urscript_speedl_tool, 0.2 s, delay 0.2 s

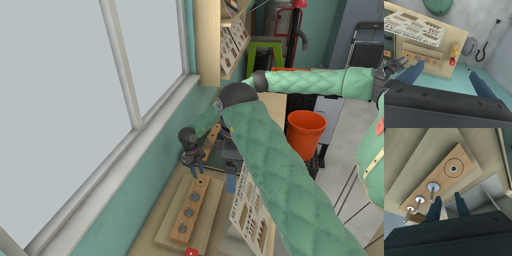R -26 882 826, 18 96 -22, 75 0 66, 32. L 80 475 447, 0 100 0, -26 0 -97, 110. Base. Camera 1058, -4 59 81, 100 6 0

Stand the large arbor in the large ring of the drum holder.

speedl(in_tool([0.033, 0.177, -0.003, -0.36, 0.11, -1.48]), a=5) # right
rq_move(180) # right
speedl(in_tool([0.002, 0.001, 0.000, 0.00, 0.00, 0.00]), a=5) # left
rq_move(0) # left
set_base([0.000, 0.000, 0.00])
